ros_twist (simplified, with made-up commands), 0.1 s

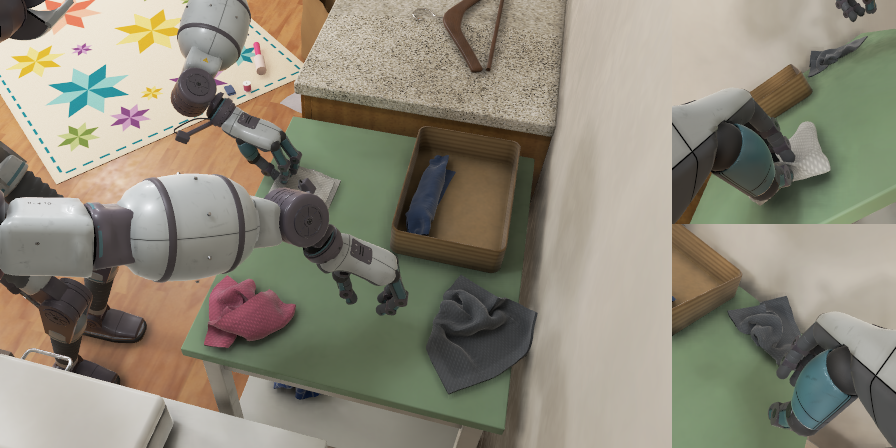R 901 -210 120, 0 0 -100, 100 9 0, 34, tips 21 31 153, 30 85 154, 6 85 154. L 639 109 54, 34 -2 -94, -94 5 -34, 2, tips 19 -48 152, 31 -69 154, 6 -73 154. Camera 1004 -855 1079, -16 63 -76, 97 23 -1

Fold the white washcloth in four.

right_twist: {linear: {x: 0.000, y: -0.001, z: 0.000}, angular: {x: 0.00, y: 0.00, z: 0.00}}
right_gripper: {position: 0.034}
right_thumb: {thumb_x: 0.000, thumb_y: 0.000, thumb_z: 0.000}
right_index: {index_x: 0.000, index_y: 0.000, index_z: 0.000}
right_middle: {middle_x: 0.000, middle_y: 0.000, middle_z: 0.000}
left_twist: {linear: {x: -0.087, y: 0.000, z: 0.046}, angular: {x: 0.00, y: 0.16, z: 0.00}}
left_gripper: {position: 0.000}
left_thumb: {thumb_x: 0.000, thumb_y: 0.000, thumb_z: 0.000}
left_index: {index_x: 0.000, index_y: 0.000, index_z: 0.000}
left_middle: {middle_x: 0.000, middle_y: 0.000, middle_z: 0.000}
